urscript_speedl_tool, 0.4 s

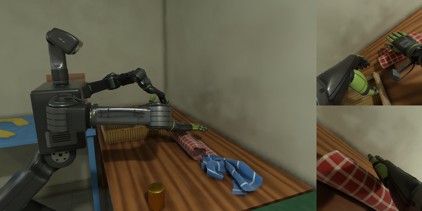R 159 456 1081, 40 91 13, 87 -42 27, 31, tips 58 102 77, 27 143 97, 4 151 105, -18 145 98, -40 123 85. L -4 311 1188, 1 100 -1, -93 0 -37, 73, tips 15 -3 124, 21 -90 125, 4 -91 126, -13 -91 122, -27 -93 108. Base. Camera 488, 0 24 97, 100 2 0

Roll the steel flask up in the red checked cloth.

speedl(in_tool([0.001, -0.149, -0.090, 0.00, 0.00, 0.00]), a=5) # right
rq_move(178) # right
set_thumb([-0.004, 0.003, -0.002]) # right
set_index([0.000, 0.000, 0.000]) # right
set_middle([0.000, 0.003, -0.003]) # right
set_ring([0.000, 0.000, 0.000]) # right
set_little([0.000, 0.000, 0.000]) # right
speedl(in_tool([0.000, 0.002, -0.001, 0.00, 0.00, 0.00]), a=5) # left
rq_move(62) # left
set_thumb([0.000, 0.000, 0.000]) # left
set_index([0.000, 0.000, 0.000]) # left
set_middle([0.000, 0.000, 0.000]) # left
set_ring([0.000, 0.000, 0.000]) # left
set_little([0.000, 0.000, 0.000]) # left
set_base([0.000, 0.000, 0.000])
